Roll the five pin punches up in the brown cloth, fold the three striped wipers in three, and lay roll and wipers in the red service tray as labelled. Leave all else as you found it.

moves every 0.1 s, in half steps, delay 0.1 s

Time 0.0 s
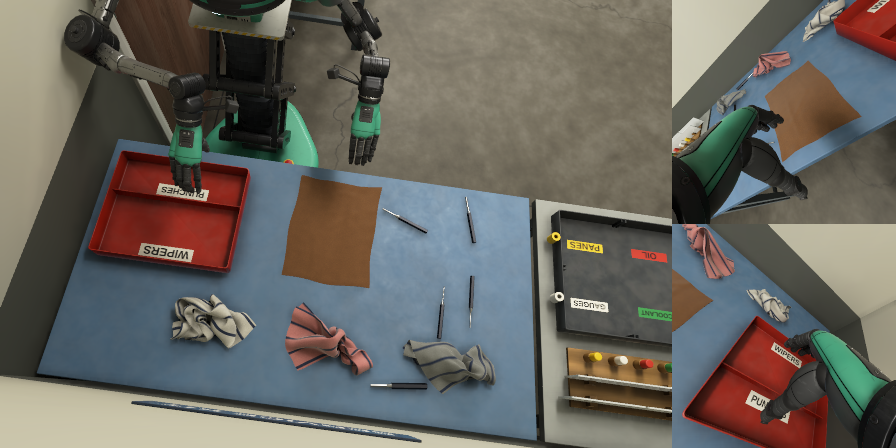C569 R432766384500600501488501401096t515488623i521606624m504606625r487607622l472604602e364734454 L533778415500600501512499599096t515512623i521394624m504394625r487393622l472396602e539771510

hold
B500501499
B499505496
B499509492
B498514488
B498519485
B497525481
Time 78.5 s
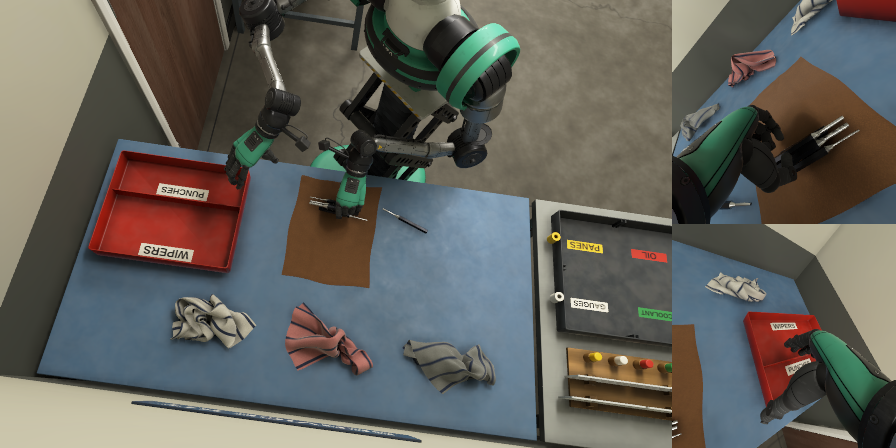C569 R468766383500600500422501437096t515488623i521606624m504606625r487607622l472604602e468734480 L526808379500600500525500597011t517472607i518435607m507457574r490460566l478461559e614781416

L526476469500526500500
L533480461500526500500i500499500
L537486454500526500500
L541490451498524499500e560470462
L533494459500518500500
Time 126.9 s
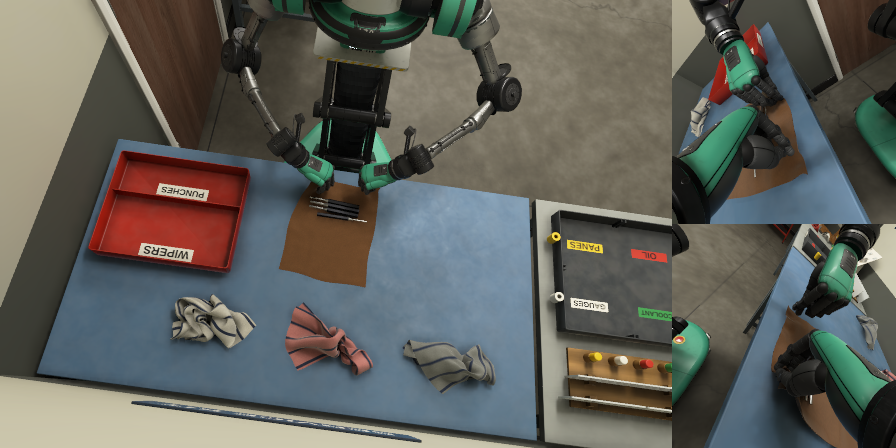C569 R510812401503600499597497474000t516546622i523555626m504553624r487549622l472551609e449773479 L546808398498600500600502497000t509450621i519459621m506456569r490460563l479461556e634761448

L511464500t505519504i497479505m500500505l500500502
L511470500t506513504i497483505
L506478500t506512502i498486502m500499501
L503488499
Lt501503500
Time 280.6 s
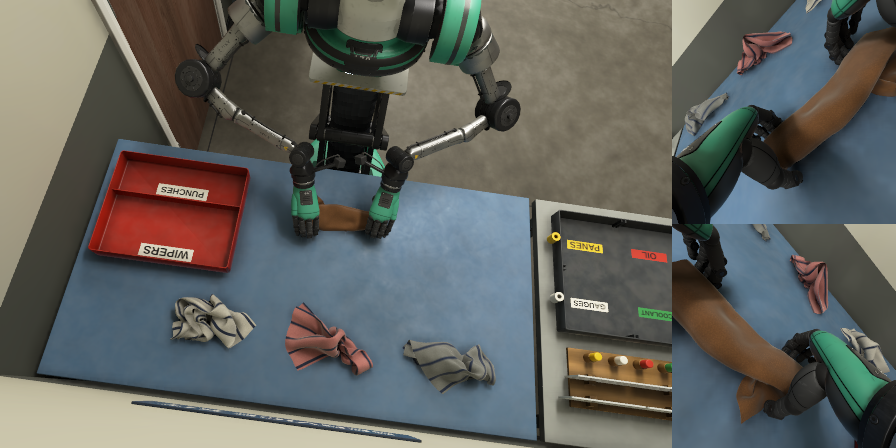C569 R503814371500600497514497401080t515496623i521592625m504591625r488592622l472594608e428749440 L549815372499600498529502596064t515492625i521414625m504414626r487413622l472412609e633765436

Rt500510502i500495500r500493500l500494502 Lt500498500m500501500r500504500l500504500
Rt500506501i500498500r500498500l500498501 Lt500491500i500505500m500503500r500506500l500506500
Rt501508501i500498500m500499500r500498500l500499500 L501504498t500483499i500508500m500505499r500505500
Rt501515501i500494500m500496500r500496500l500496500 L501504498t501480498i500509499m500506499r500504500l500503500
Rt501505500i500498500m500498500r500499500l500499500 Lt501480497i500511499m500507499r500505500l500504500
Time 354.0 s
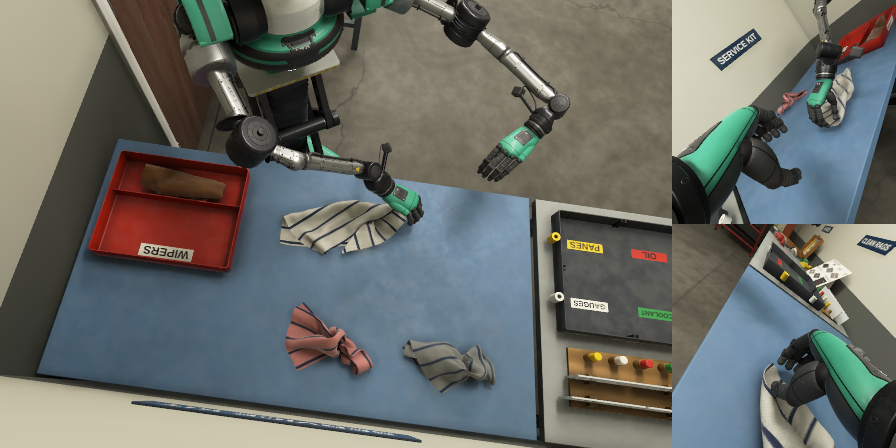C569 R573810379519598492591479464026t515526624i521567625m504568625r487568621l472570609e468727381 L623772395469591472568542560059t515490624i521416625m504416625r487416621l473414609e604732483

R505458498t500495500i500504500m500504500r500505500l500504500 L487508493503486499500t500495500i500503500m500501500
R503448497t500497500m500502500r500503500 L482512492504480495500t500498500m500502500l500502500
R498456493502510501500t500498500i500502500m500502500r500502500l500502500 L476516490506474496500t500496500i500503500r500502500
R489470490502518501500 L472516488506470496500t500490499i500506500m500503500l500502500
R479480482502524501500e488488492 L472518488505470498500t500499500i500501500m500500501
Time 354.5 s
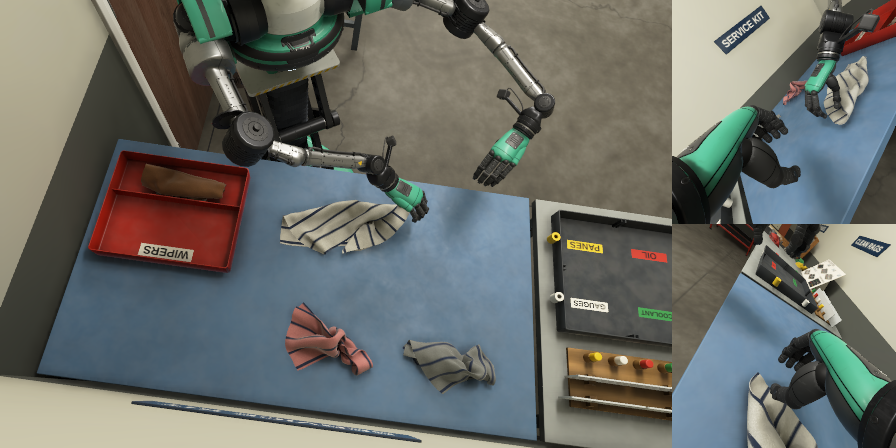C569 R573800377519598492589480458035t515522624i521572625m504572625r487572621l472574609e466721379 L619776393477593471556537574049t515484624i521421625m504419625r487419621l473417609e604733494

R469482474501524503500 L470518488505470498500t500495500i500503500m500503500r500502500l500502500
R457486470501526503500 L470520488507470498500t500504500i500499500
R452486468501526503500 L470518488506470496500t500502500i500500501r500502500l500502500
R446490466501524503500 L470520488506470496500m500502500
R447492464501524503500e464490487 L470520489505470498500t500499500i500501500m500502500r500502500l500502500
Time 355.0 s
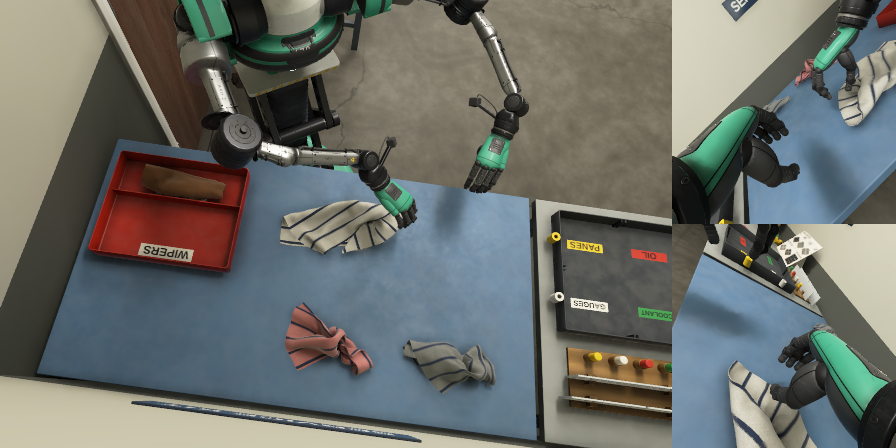C569 R563796369515598489577482439035t515522624i521572625m504572625r487573621l472574609e459719376 L612781390488595472535531589048t515484624i521422626m504422625r487421621l473420609e605730502

R446494466502526501500e470490489 L470520488505468498500t500496500i500503499m500501500
R447498469502526501500 L472518488505470498500t500499500i500502499m500501500r500502500
R449500470501528503500 L473518486507472498500t500497500i500502500m500501500
R450502472503530503500 L473518486506472500500t500501500i500500501m500502500l500501500
R450504474505530504500 L473518486506472500500t500501500m500501500r500501500
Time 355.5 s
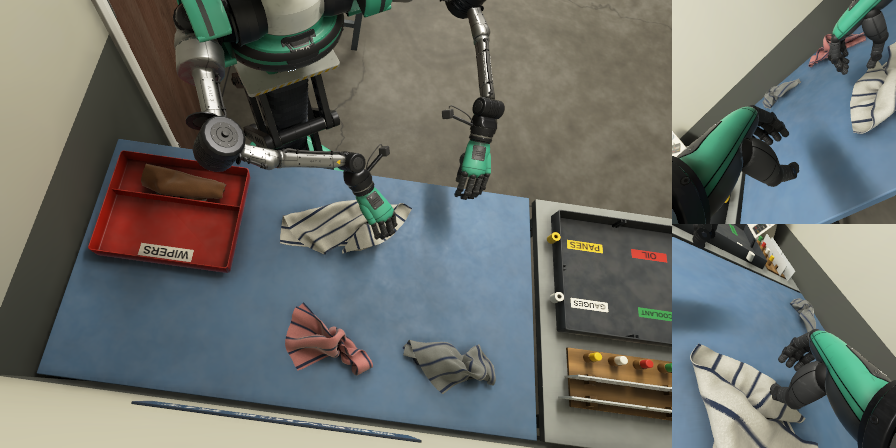C569 R550796361511599487562483424035t515522624i521572625m504572625r487573621l472574609e452718374 L605786387496597475513526596042t515481624i521425625m504423625r488423621l473421609e605728504

R446506473506530502500e478500497 L475518487506472500500t500501500i500501500l500501500
R444508472504530501500e478498497 L476518485506470500500t500499500i500501499m500501500l500501500
R442510473503532503500 L478518484506470500500t500499500m500499500r500501500l500501500
R443514476503530503500 L478518484506472500500t500496500i500503500m500501500
R447512475503528503500 L480514485506474500500t500499500i500500501e495520477
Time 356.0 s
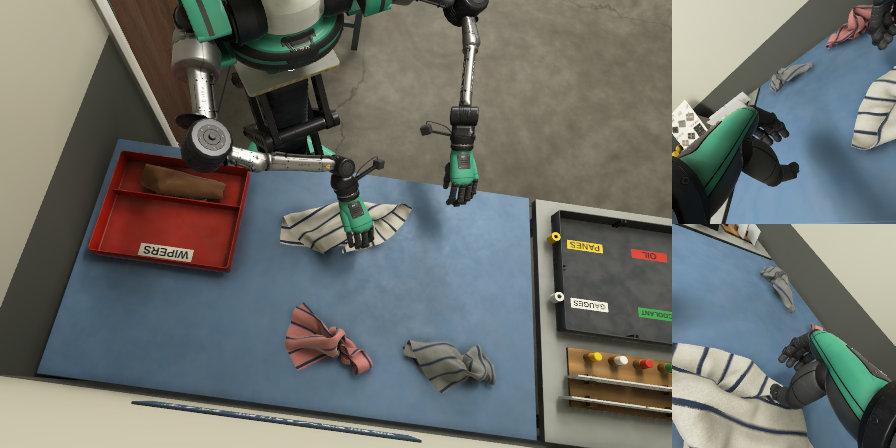C569 R536798354506599489539488409035t515522624i521572625m504572625r487573621l472574609e446718373 L599791383501598480489520597042t515482624i521426625m504424625r488424621l473422609e605731500

R460510482504520501500 L484512490504480499500t500496500i500501500e495516477
R472506488502514501500 L492506493503488499500t500501500i500499500
R487504495 L496502499500494500500
L500500500
hold
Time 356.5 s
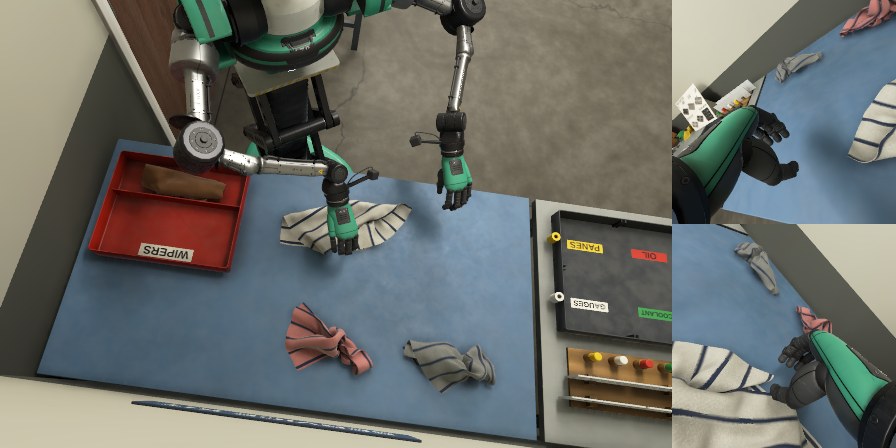C569 R528800351504599490527489404035t515522624i521572625m504572625r487573621l472574609e441720372 L596793381504598483477518596040t515480624i521426625m504425625r488424621l473422609e604735496

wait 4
L499500502
hold
hold
hold
R501500498504500501500
R502500494508500503500t500501500
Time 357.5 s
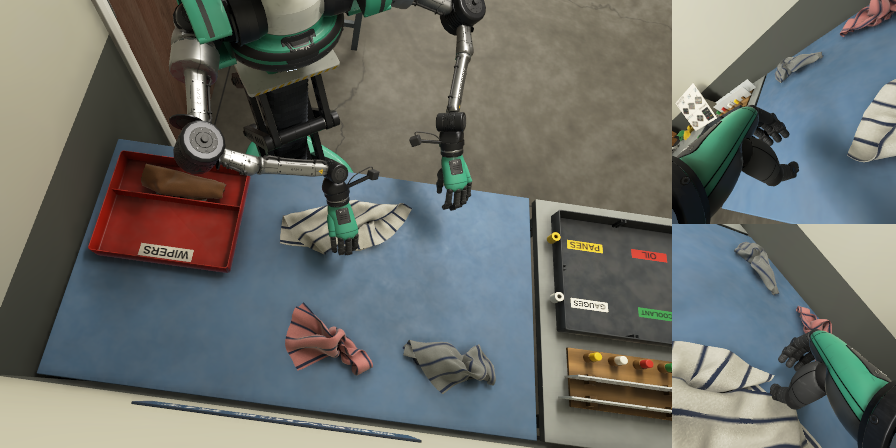C569 R528800351503599490527490404035t515522624i521572625m504572625r487573621l472574609e441720372 L596793381504598483477518596040t515481624i521426626m504425625r488424621l473422609e603736496

R503500491513498505500t500500501m500499500
R507502487519496507500t501500500m501500500r500499500l500499500
R507506486523496508500t501505500i500498500m500499500
R507510487523498506500t500501500m500498500r500498500e515496501
R504512489523498506500t500504499m500499500r500499500l500499500
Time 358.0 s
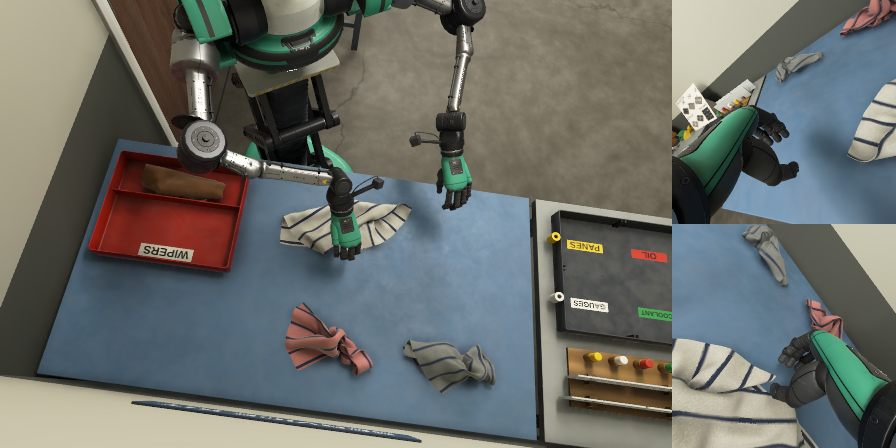C569 R529801348498600505529506404032t515524624i521571625m504572625r487572621l472574609e443719372 L596793381504598483477518596040t515481624i521426626m504425625r488424621l473422609e603736496

R503512491525496509500t500499500i500499500m500498500r500499500l500499500
R503516492525496507500t500499500m500499500r500499500
R504518495523496506500m500501500l500499500
R501520496517498506500m500499500
R501522498511498504500m500499500
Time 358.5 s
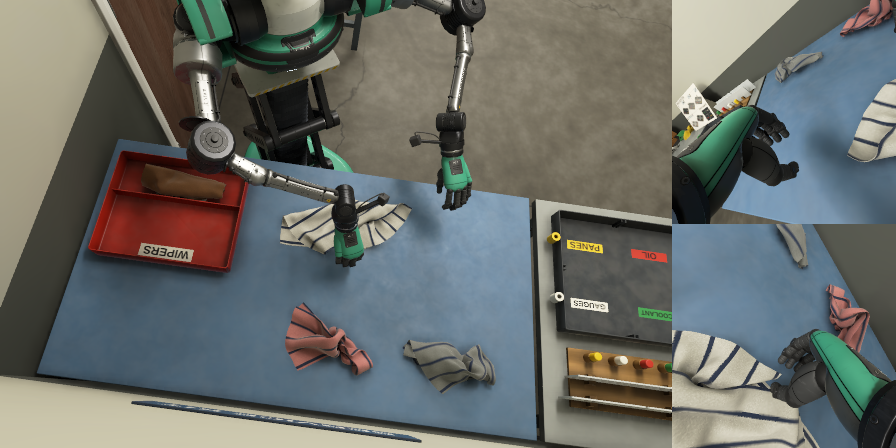C569 R530805347491596526531528409031t515524624i521570625m504570625r487570621l472572609e447721373 L596793381504598483477518596040t515481624i521426626m504425625r488424621l473422609e603736496

R499528502m500499500
R499528502
R499524504
R499516504
R499508502
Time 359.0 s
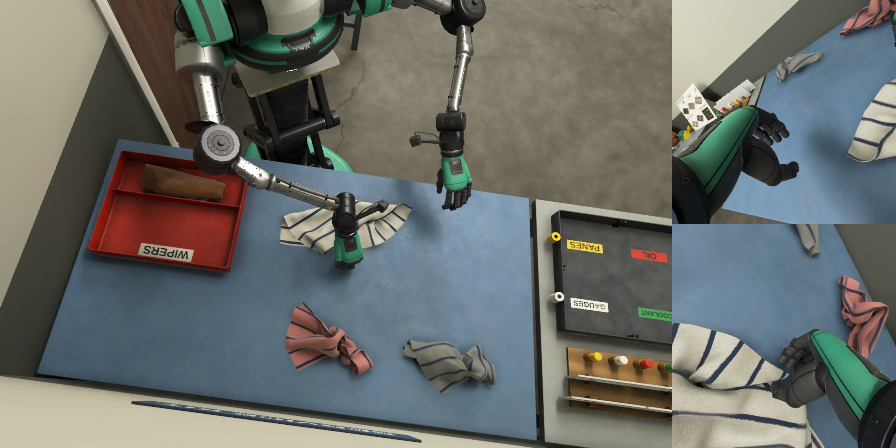C569 R530812348490595529531531410030t515524624i521570625m504569625r487570621l472572609e450725375 L596793381504598483477518596040t515481624i521426626m504425625r488424621l473422609e603736496

hold
hold
hold
R497498503
R495498509
R496498511
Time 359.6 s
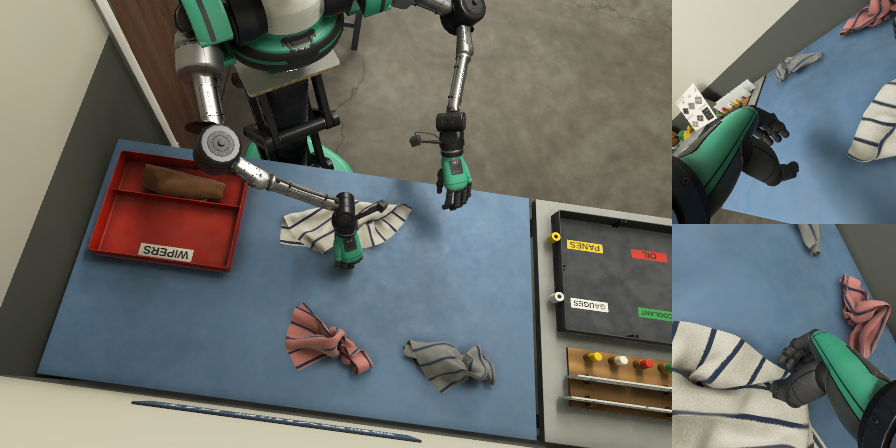C569 R529812349490595529531531410030t515524624i521570625m504569625r487570621l472572609e449725374 L596793381504598483477518596040t515481624i521426626m504425625r488424621l473422609e603736496

R496500511
R496500511
R496500511e496492499
R496500511
R496498511
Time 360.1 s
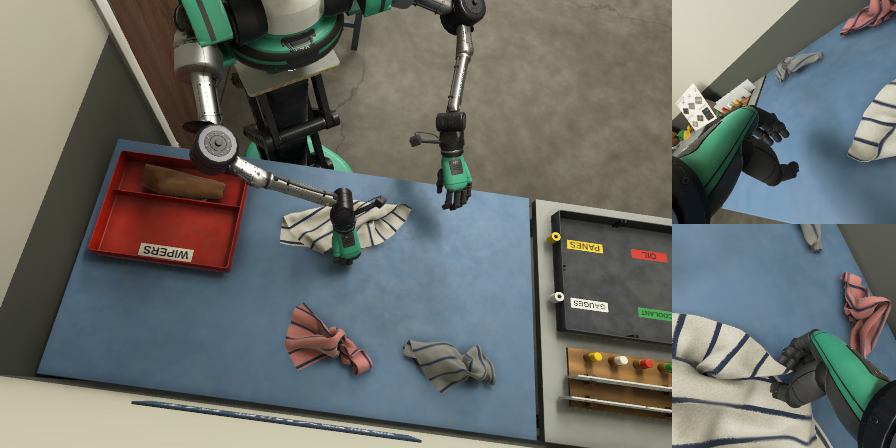C569 R529812352490595529531531410030t515524624i521570625m504569625r487570621l472572609e448724374 L596793381504598483477518596040t515481624i521426626m504425625r488424621l473422609e603735496

R493500513
R496498511
hold
R499498502
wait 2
R501500498t500502500i500498500m500498500r500498500l500498500
R501502496t500504500m500499500r500494500l500494500
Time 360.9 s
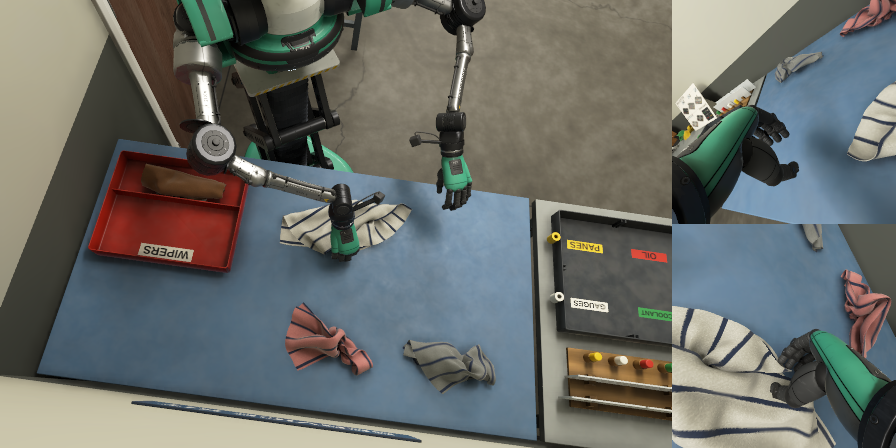C569 R528812354490595529531531410030t515524624i521570625m504569625r487570621l472572609e447724374 L596793381504598483477518596040t515481624i521426626m504425625r488424621l473422609e603735496

R501502496t500501500m500498500r500498500l501498500
R501500496t500504500i500495500m500495500r500496500l501496500
R501500496t500504500
R501500496i500495500m500495500r500495500l500495500
R501500496t500504500i500496500m500497500r500497500
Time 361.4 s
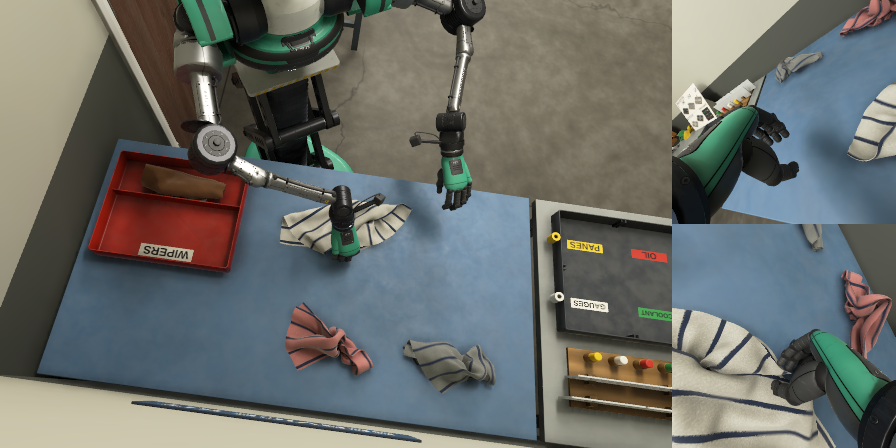C569 R528813353490595529531531410020t515529624i521564625m504564625r487564621l473566609e447724374 L596793381504598483477518596040t515481624i521426626m504425625r488424621l473422609e603735496

R501500496t500503499i500498499m500499499r500495500l500495500
R502500494t499501500i500498500m500498500r500498500l500498500
R502500494t499503500i500496500m500496500r500496500l500496500
R501500496i500497501
R501502496t500504500i500495500m500495500r500495500l500495500
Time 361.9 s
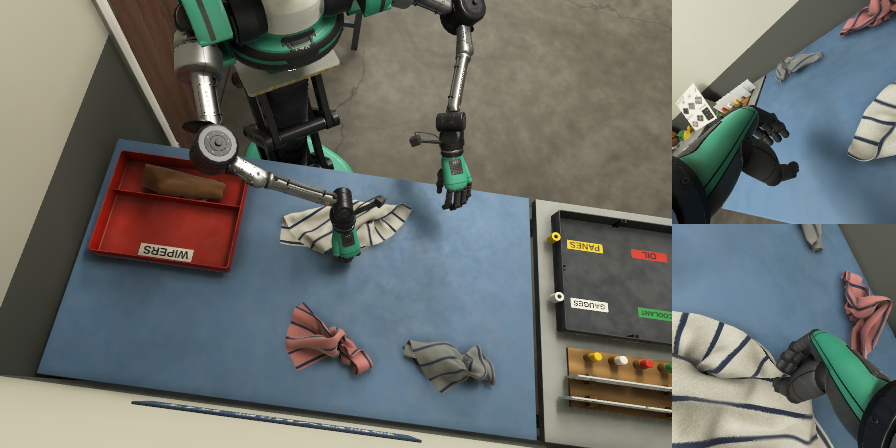C569 R528813351490595529531531410012t515533624i521560625m504560625r487559621l472561609e448725374 L596793381504598483477518596040t515481624i521426626m504425625r488424621l473422609e603735496

R501502496t500504500i500495500m500495500r500495500l500495500
R501500496501500498500t500504500i500494500m500495500r500495500l500495500
Rt500504500i500494500m500495500r500495500l500495500
Rt500504500i500494499m500495500r500495500l500495500
R500500500t500505500i500494498m500495500r500495500l500496500
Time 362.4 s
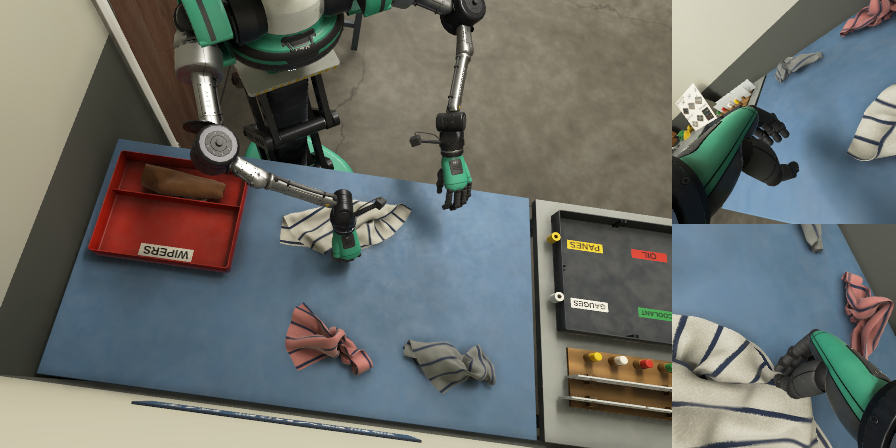C569 R529813350490595529531531410000t515538624i521553626m504552625r487552622l472553609e448725374 L596793381504598483477518596040t515481624i521426626m504425625r488424621l473422609e603735496

Rt500506500m500495500
Rt501506499m500498499
Rt502515495i499491497m500496497
Rt503522491i498487495m501494496
Rt503524490i498486494m501493496
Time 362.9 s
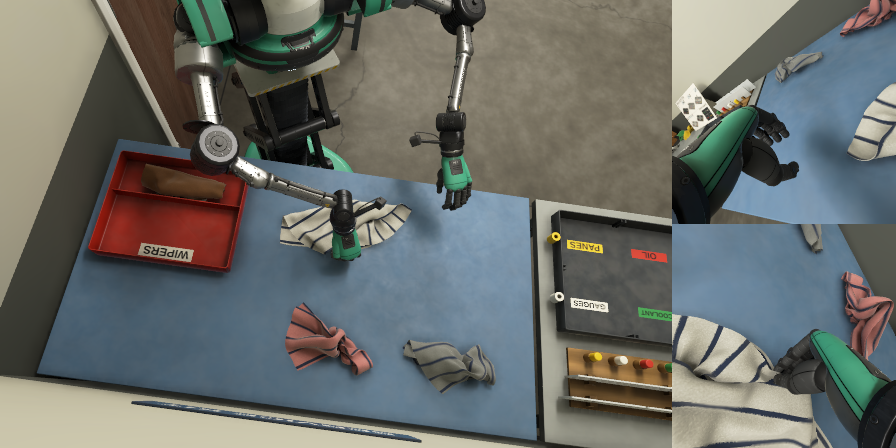C569 R529813350490595530531531410000t515538626i521551626m504550626r487547622l472549609e448725374 L596793381504598483477518596040t515481624i521426626m504425625r488424621l473422609e603735496

hold
hold
hold
R500498500 L496500501502496501500r500501500l500501500
R500496500500502500500 L494500500504492501500t500499500i500501500m500501500r500502500l500502500
R500494500 L492502499506486502500t500496500i500503500
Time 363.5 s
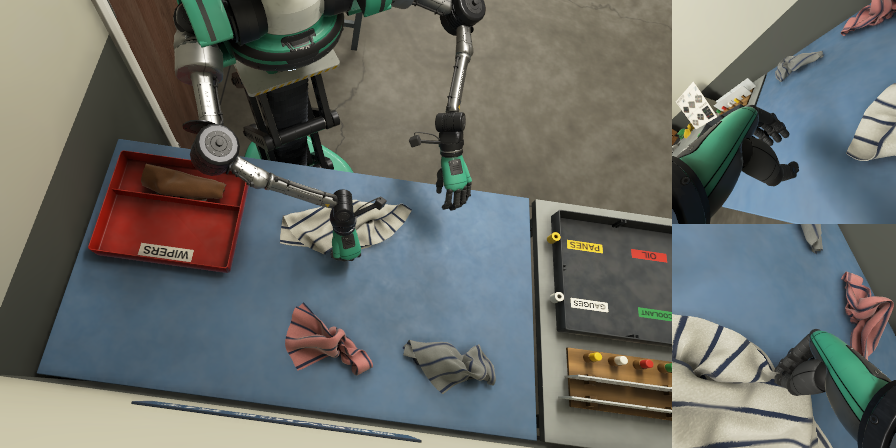C569 R529813350490595530531531410000t514539625i519551626m504549625r487547622l472549609e448725374 L596793381503599483475517595040t515481624i521426626m504425625r488425621l473423609e603736496

R500492500500504500500 L490502499506480502500t500498500i500502500m500502500l500502500
R501490498497504501500 L485504499508478503500t500496499i500502499m500501500r500501500
R499488497497506501500 L484504498509476503500t501492499i500505499m500503500r500502500l500502500
R501488498 L484504498509474505500t500500501i500501500m500499500l500501500
R501490496500504500500 L484506498507474505500t500497500i500502500m500501500r500502500l500502500
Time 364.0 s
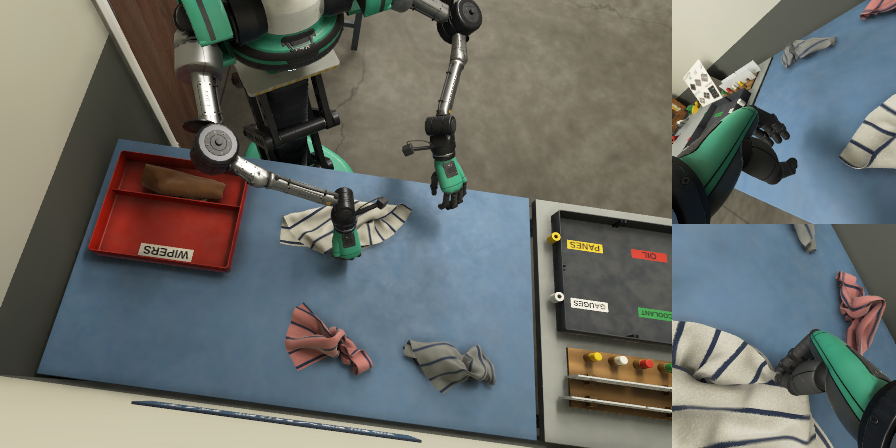C569 R529811350491595529527530409000t514539625i519551626m504549625r487547622l472549609e448724374 L592795381503600491455509589029t516474624i521431625m504428625r488428621l473426609e601740490

R501490496500504500500 L484506498508476503500t499503500i500498500m500501500l500501500
R501490498498506499500 L484506498509476503500t500501500i500500501m500502500r500502500l500502500
R501490498498506499500 L484506498509476503500t500498500i500501500m500499500
R501490496500506500500 L484508498509476503500t500492499i500504500m500501500l500502500
R502488494500506500500 L484508498507476505500t500499500i500501500m500501500l500501500
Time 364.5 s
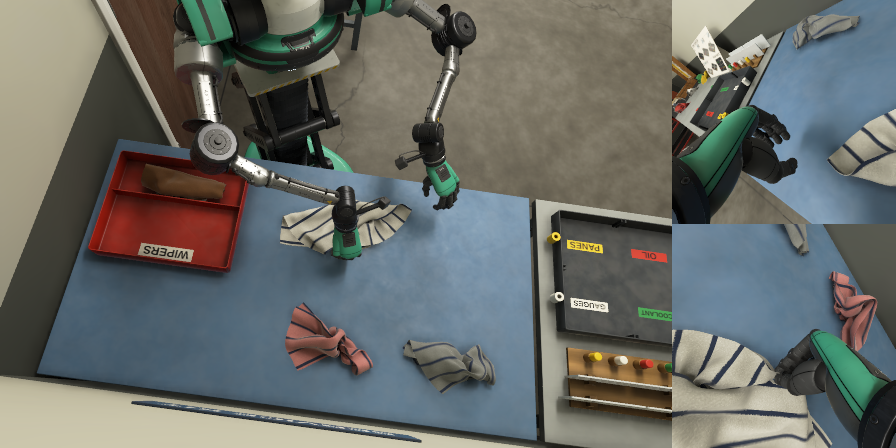C569 R529808349493596528523529407000t514539625i519551626m504549625r487547622l472549609e448723374 L588796381501600499438502579029t515474624i521431625m504428625r488430621l472428609e599744484

R502488494498508499500 L484508498506474506500t500496499i500503500m500503500r500501500l500501500
R502490494498508499500 L484508498504474506500t500503500i500499500m500503500l500501500
R505490493498510499500 L484510498504474506500i501500500m500502500r500502500l500502500
R505488491498510499500 L483510500504476506500t500500501i500501500m500499500l500501500
R505488491497510501500 L483510500504476506500t500494499i500504499m500500499r500502500l500501500
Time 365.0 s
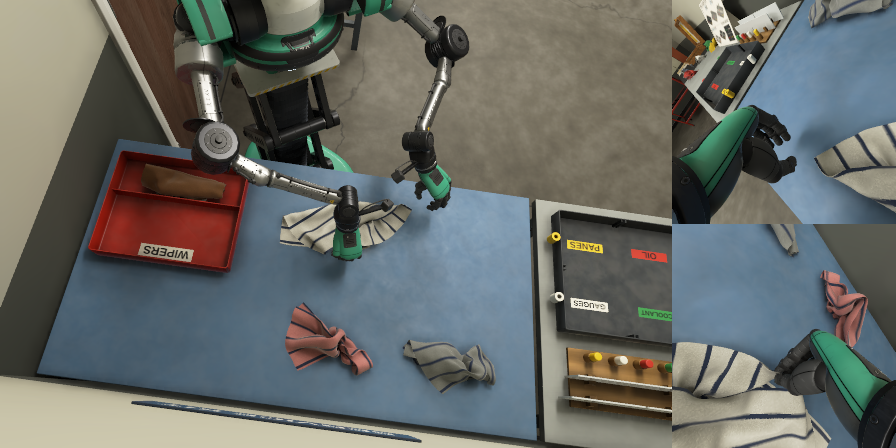C569 R530806347495596528516528405000t514539625i519551626m504549625r487547622l472549609e449723374 L584799381495600503422495562026t515473624i521433625m504432625r488432621l472430609e595749477

R503490491497508501500 L482510498504474506500t500500501i500501500m500501500l500501500
R504490489498508499500e509490499 L482512498504474506500t500496499i500503499m500503500l500502500
R504490489498510499500 L481512500504476506500t500502501i500499501m500500501l500501500e485508476
R504490489498510499500 L483512500504478506500t500499500r500501500l500501500
R503490491 L487508500502484505500t500496499i500502500m500501500
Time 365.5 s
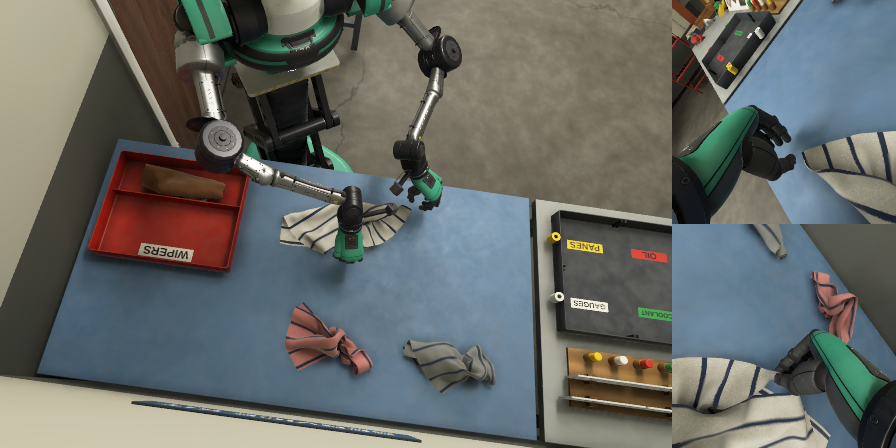C569 R532803345497596527508527404000t514539625i519551626m504549625r487547622l472549609e452721374 L579802381489599505410488543021t515470624i521435625m504433625r488433621l472432609e590752471

R502494494498504499500 L492506499503490503500t500501500i500500499m500502500
L496502501501494503500i500499500
Lm500501500
L500500500500500500500
hold
Lt500501500
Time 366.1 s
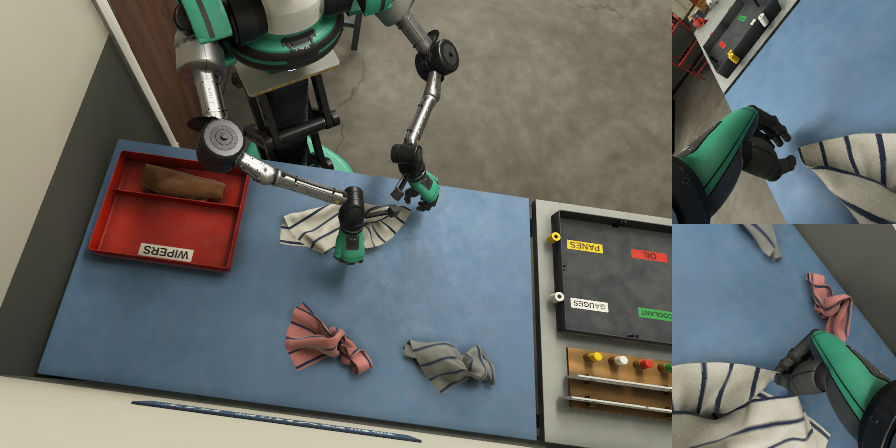C569 R532802343498597526506526404000t514539625i519551626m504549625r487547622l472549609e452720374 L577803381487599506408486536023t515472624i521434626m504434625r488434621l472432609e588753468

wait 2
R500500500502502501500 L500500500501498503500
R500500500502504501500 L500502500501494504500t500501500m500499500r500499500l500499500
R500500500502510501500 L499506497501490509500
R498500499502514501500 L499512496504488512500t500501500i500499500
R498498499503516499500 L499514496505486515500
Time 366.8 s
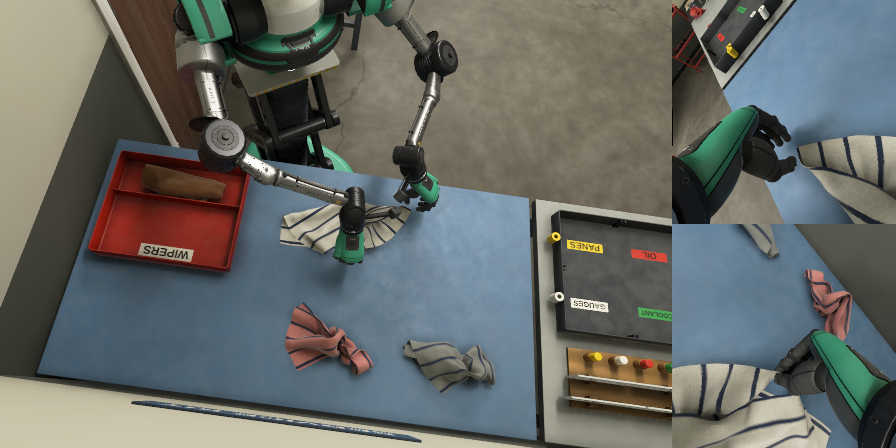C569 R532803343500596527500527404000t514539625i519551626m504549625r487547622l472549609e453721375 L577804380481598506407480530024t515473624i521434626m504433625r488433621l472431609e587754467

R498498499504516499500 L499514496504484514500t500501500i500499500m500499500r500499500l500499500
R498500499504514499500 L499516497504486514500i500499500
R500500500502512501500 L499516497502488511500
R500500500 L500520500
R501500503500502500500 L499524502
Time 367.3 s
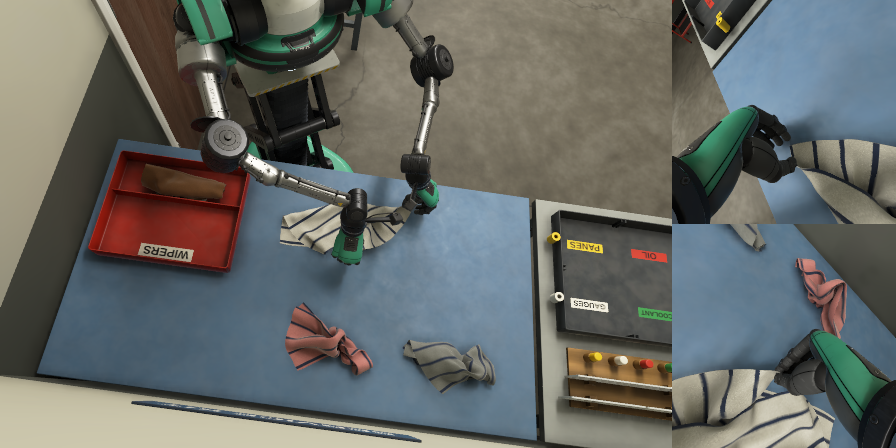C569 R532802343503596529489529405000t514540625i519551626m504549625r487547622l472549609e454721375 L577808379470595506407469520026t515474624i521433626m504433625r488432621l472431609e585755465

R499500502 L497522501500500500500
L496518501
L494512500
L493506502
L488500504
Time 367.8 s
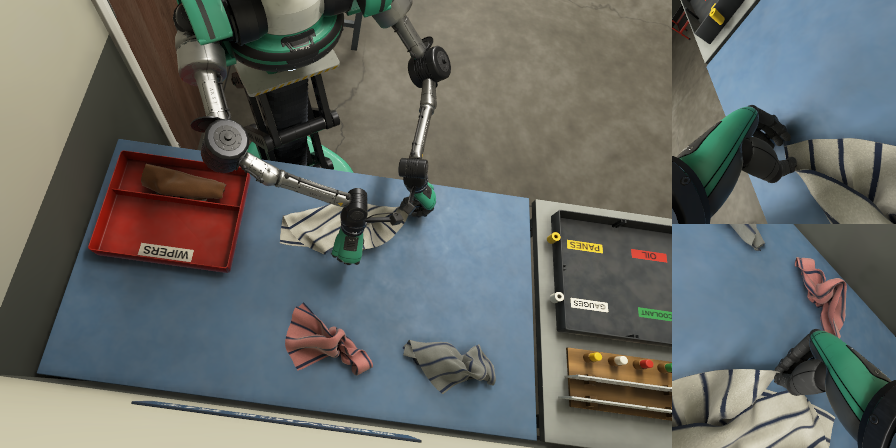C569 R532802343503596529489529405000t514540625i519551626m504549625r487547622l472549609e454722375 L576813380470595506407469519026t515474624i521433626m504433625r488432621l472430609e584757465

L483500505
L479500505
L477500505
L482498504
L489500502
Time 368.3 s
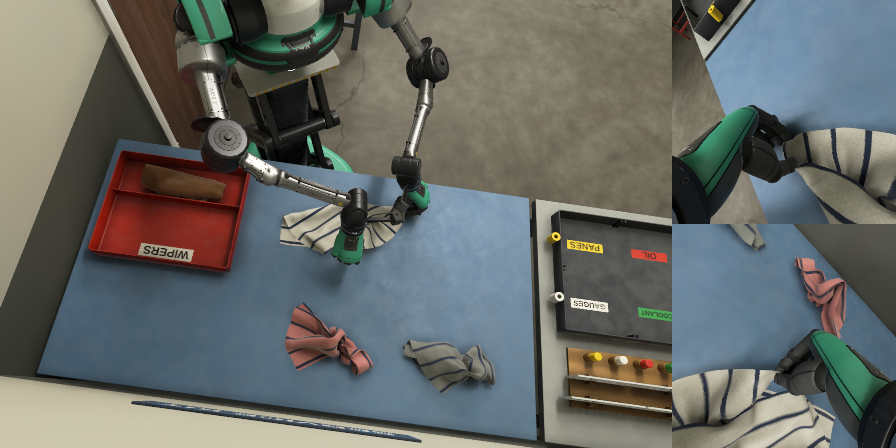C569 R532802343503596529489529405000t514540625i519551626m504549625r487547622l472549609e454722375 L571813381470595506407469519026t515474624i521433626m504433625r488432621l472430609e583758466

L493500502
hold
L500498500
hold
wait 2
L500500500500490500500t500499500i500501500m500501500
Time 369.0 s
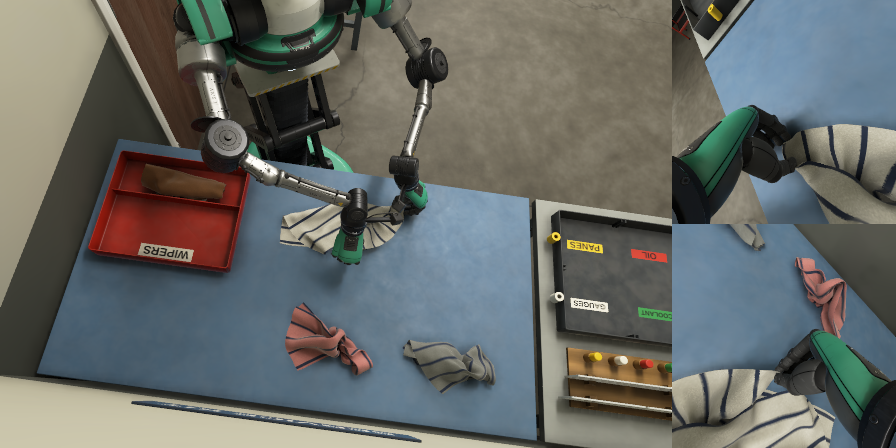C569 R532802343503596529489529405000t514540625i519551626m504549625r487547622l472549609e454722375 L570813381470595506407469519026t515474624i521433626m504433625r488432621l472430609e582758466

L498500499500480500500t501500500m500501500r500502500l500502500
L498502499500476500500t501495499i500503499r500506500l500506500
L498502499500476500500t500498500i500502500m500502500r500501500l501502500
L500500500500476500500t500496499i500503499r500504500l501504500e495500490
L498498499500476500500t500501501i500501500m500502500r500499500l500499500
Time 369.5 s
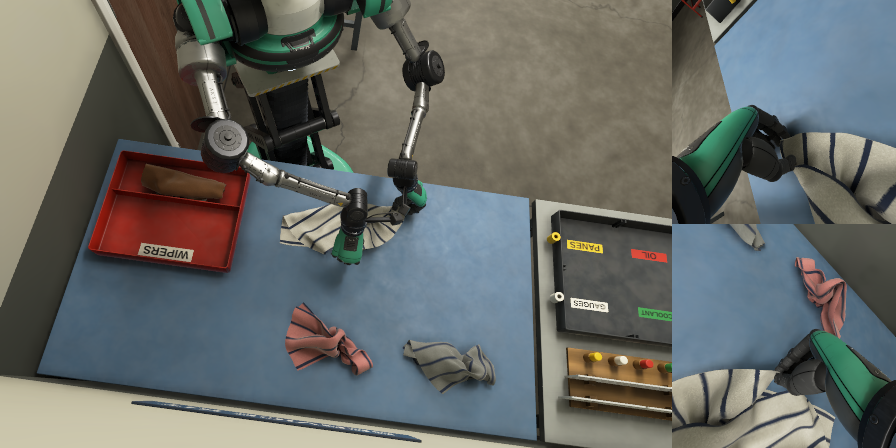C569 R532802343503596529489529405000t514540625i519551626m504549625r487547622l472549609e454722375 L570813380469595501405469503021t515471624i521435625m504434625r488436621l472434609e580760464

L500500500500476500500t500496500i500502500r500504500l500503500
L497500501500476500500t501489497i500505499m500503499l500503500
L499500502500476500500t502482494i499510497m500505498r500504500l500504500
L499500502500476500500t501487496i499507498r500503500l500503500
L499500502500476500500t500495498
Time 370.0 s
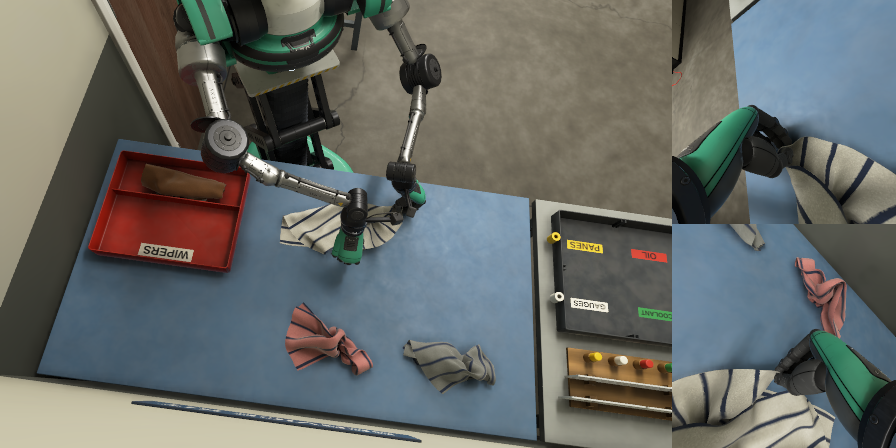C569 R532802343503596529489529405000t514540625i519551626m504549625r487547622l472549609e454722375 L570813380470595494407469482001t516457620i521443623m504439624r488440621l472439609e578760462

L500500500500478500500t499509504i501495502m500498502r500499500l500499500
L500500500500484500500t500502502i500500501m500500501r500501500l500501500
L501500503500490500500t501493498i500505499m500503500r500502500l500502500
L505498504t501486494i500509497m500505498r500504500l500503500
L506498502500498500500t499506502i501498501m500500501r500501500
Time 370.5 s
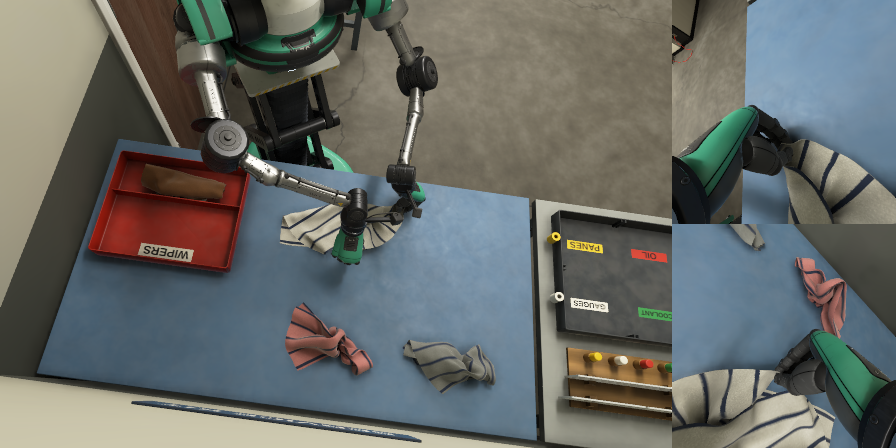C569 R532802343503596529489529405000t514540625i519551626m504549625r487547622l472549609e454722375 L570813380471595490410469468000t516456621i521444624m504442624r488443621l472441609e576761461

Lt499510503i500496501m500503501r500504500l500505500
Lr500504500l500505500
Lm500505500r500505500l500506500
Lm500505500r500505500l501506500
Li500499500m500505500r500505500
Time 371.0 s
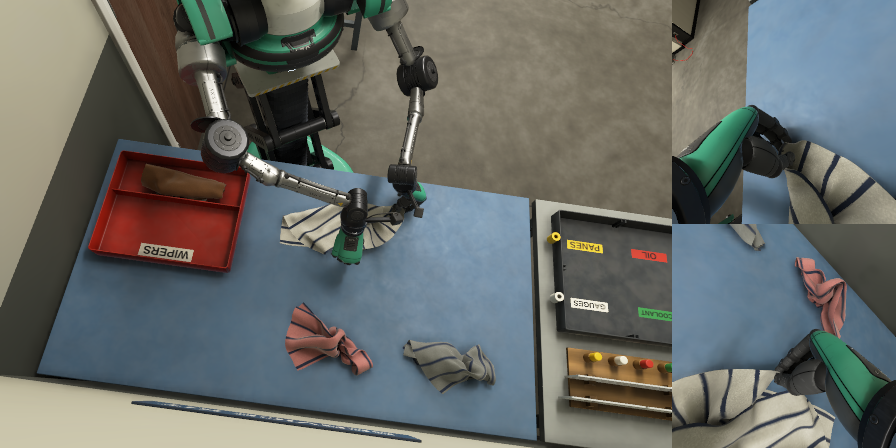C569 R532802343503596529489529405000t514540625i519551626m504549625r487547622l472549609e454722375 L570813380471595490410469468008t515465624i521440625m504446625r488448621l472448609e576761461

Lm500505500r500504500
Lm500505500
Lt500495499i500502500m500501499r500497500l500496500
Lt500500501i500499500m500501500r500499500l500497500
Lt500496500i500504500m500502500r500501500l500501500
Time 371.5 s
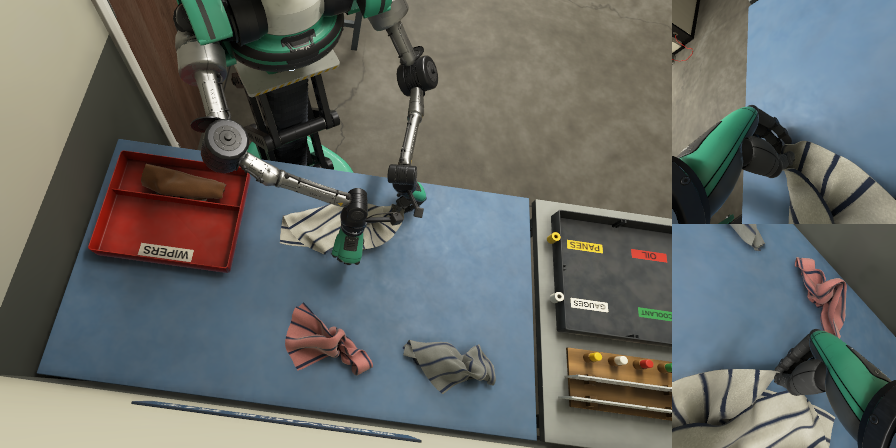C569 R532802343503596529489529405000t514540625i519551626m504549625r487547622l472549609e454722375 L570813380471595490410469468003t515464624i521440625m504452625r488451621l473449609e576761461

Lt500496500
Lt500494500
Li500504500
Lt500493500i500504500
Lt500492499i500504500
